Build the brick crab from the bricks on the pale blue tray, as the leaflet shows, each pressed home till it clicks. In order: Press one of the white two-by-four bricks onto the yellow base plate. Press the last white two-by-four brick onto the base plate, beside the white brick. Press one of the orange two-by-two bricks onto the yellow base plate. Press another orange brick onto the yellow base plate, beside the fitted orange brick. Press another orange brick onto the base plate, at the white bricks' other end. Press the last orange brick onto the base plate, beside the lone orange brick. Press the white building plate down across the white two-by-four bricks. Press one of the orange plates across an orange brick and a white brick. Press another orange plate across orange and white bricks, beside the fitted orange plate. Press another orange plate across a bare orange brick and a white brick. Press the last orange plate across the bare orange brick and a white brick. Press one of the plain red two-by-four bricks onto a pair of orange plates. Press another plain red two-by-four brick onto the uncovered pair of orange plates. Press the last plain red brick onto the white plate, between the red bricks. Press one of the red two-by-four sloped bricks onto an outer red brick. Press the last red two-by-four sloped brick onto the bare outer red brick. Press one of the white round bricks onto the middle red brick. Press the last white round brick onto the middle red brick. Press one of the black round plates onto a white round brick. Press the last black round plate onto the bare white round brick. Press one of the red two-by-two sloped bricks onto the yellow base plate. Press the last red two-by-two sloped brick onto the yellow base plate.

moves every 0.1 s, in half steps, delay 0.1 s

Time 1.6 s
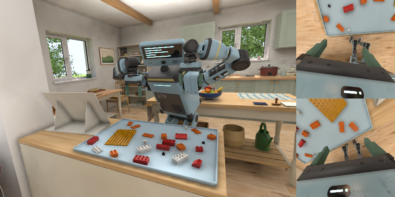C512 R471548501500600499426501567110e438514568 L556533472500600501426499567110e631499479

hold
R497498501
R491498504e495492509
R472490510499502502500e489476526
R447482519496502503500e477474538
R421472528495502504500
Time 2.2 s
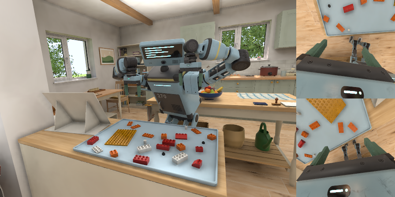C512 R468548502500600499426501568110e437511570 L557533471500600501426499567110e631500479

R404468535494502506500
R394466536494502506500e467474566
R392462537494502506500e473470567
R392460540494504506500
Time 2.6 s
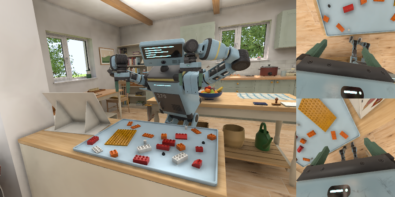C512 R449541509496600495427501569110e429507583 L556533472500600501426499567110e631499479

R393464538494504508500
R392462537494504508500
R391462539494504506500
R391462539494502506500
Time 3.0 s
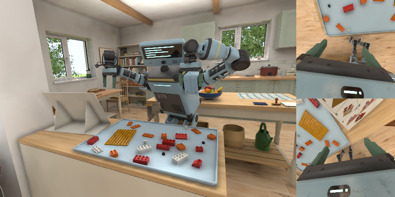C512 R425533517491599490429501571110e424505595 L556533472500600501426499567110e631499479

R392462537494502508500
R393462536494504508500
R394462536494504508500e501486519
R401466536495504509500e504484514
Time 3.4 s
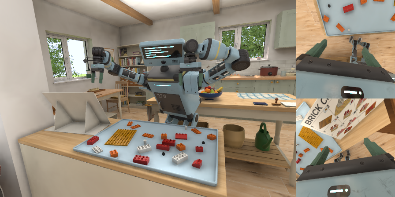C512 R401524526486598486431501572110e422504602 L556533472500600501426499567110e631499479

R416472530496502507500
R442480519497502505500
R468490508
R487494502
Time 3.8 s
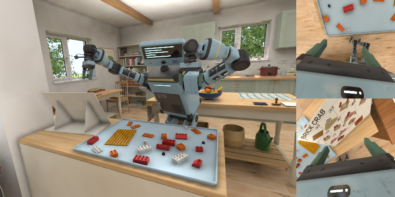C512 R383518532482597483432500573110e423502603 L556533472500600501426499567110e631499479

R497498501
hold
hold
hold
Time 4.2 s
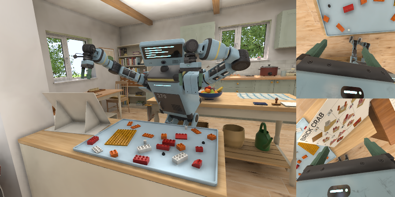C512 R382518533481597483432500574110e423502602 L556533472500600501426499567110e631499479

R500492500e498498499 L500494500e502488505
R502474501497500501500e499490497 L502478501e504466514
R502460501e501480494 L501462503e506448519
R502458501e503472490 L501458503e505444516
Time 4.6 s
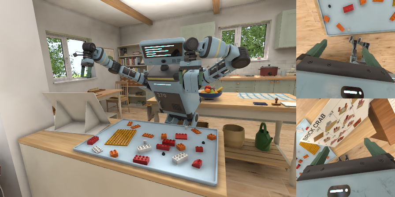C512 R382512533481596482432500574110e423499602 L557528472500600501426499567110e631493481

R501468498e505472491 L498466499e502448513
R497488496e502488492 L497484496e501466507
R496502498503500499500 L499498497e501488503
hold
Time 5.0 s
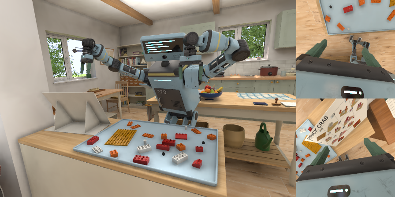C512 R382508533481597482432500574110e423496601 L556524472500600501426499567110e632486483

hold
hold
hold
B504498496
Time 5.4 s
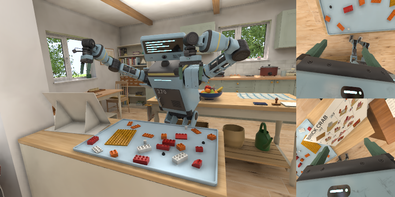C512 R382509533481597483432500574110e424496600 L557524472500600501426499567110e632486483

B515492486
B528484473
B539476461
B546472454
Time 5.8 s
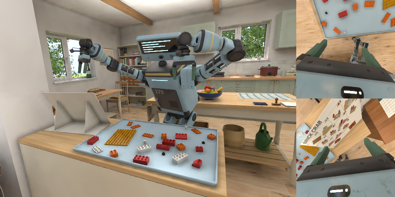C512 R371508540480597484436499577110e417496603 L542524469499600501430499571110e621486478

B547471453
B544473457
B536478465
R504498500 B524486476
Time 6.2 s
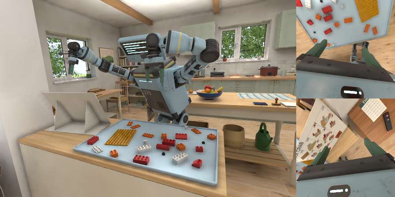C512 R341509559478597487448500585110e397496616 L501524466500600501440499580110e581485464

B510494489
hold
hold
hold
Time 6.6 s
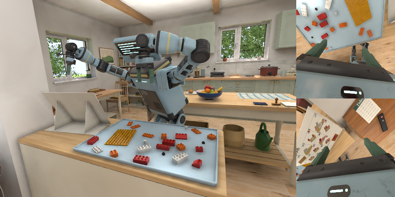C512 R336509564478597487450500587110e391496621 L493524466500600501443499582110e568485460

hold
hold
hold
hold
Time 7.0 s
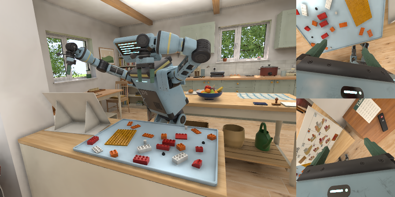C512 R335509564478597487450500587110e391496621 L492524466500600501443499582110e569486461

hold
hold
L504494493500494500500
L511490479500486500500
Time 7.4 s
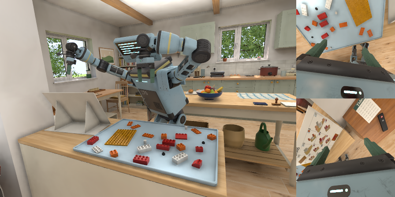C512 R335509564478597487450500587110e391496621 L493524466500600501442499582110e568485461

L525490450500468500500
L540494421500450500472
L550504398500434500500e534528500
L557516385500424500500e536512513
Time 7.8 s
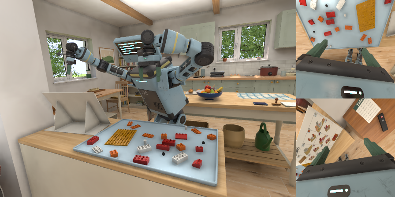C512 R335509564478597487450500587110e391496621 L499522453499600501421499562101e572489460

L560538380500420500500e534524505
L561562378498420499500
L559578377499420497500
L559584377499420497500e509532491
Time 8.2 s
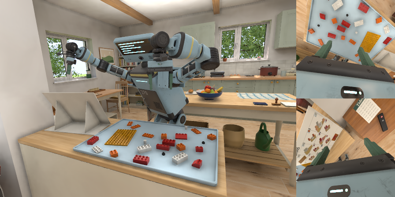C512 R336509564478597487450500587110e391496621 L512532427499600501400499507082e579496460

L556584383498422499500e501518494
L553582392498428499500
L542584418498446499500
L527586444498464499500
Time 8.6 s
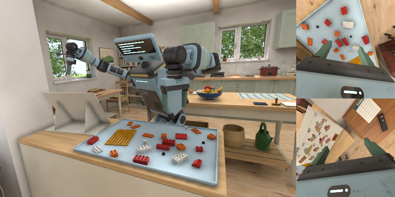C512 R336509564478597487450500587110e391496621 L525550403500600501412500453082e579502457

L512584470498482499500
L503584490498494499500
L498582499
L498582499
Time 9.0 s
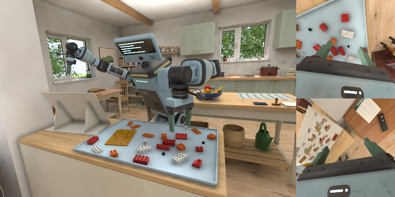C512 R335509564478597487450500587110e391496621 L527569398500600501418501443082e579510454

L498582499
L500578500
L500556500
L500532500
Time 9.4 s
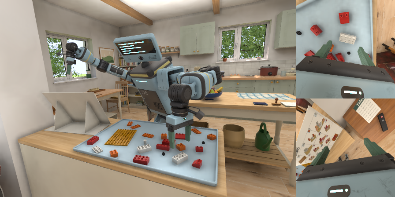C512 R335509564478597487450500587110e391496621 L527586398501600501418501443082e579518453

L498512499
hold
hold
hold
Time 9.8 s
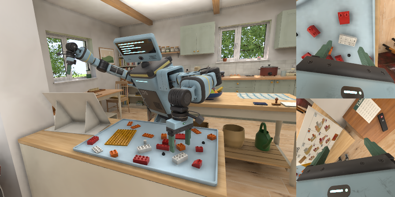C512 R335509564478597487450500587110e391496621 L527588398501600500417501444082e579520453

L501500498
L499502497
L497502494497500501500
L496506491497502501500
L497516494
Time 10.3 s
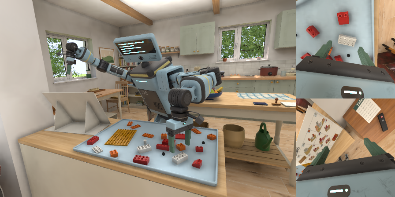C512 R336509564478597487450500587110e391496621 L527589397500600499417500443082e579519453

L498528495
L499534497
L500536500
L500532500
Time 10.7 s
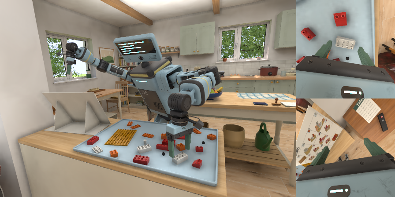C512 R335509564478597487450500587110e391496621 L527594396500600499417500444082e577519452

L500526500500500500492
L500518500
L498508499498500499460
L498502499500500500460
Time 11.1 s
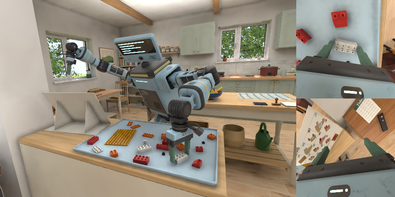C512 R336509564478597487450500587110e391496621 L527600396500600499417500444074e575519451

L500500500500500500460
L500502500500500500490
L500500500500500500490
L500490500500500500490
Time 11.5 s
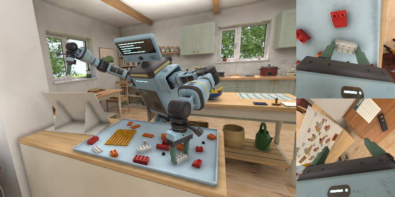C512 R336509564478597487450500587110e391496621 L526600396501600499417500444063e574519451

L495480504
L483462516500494500500
L466452529500488500500
L441462550500482500500e493476501
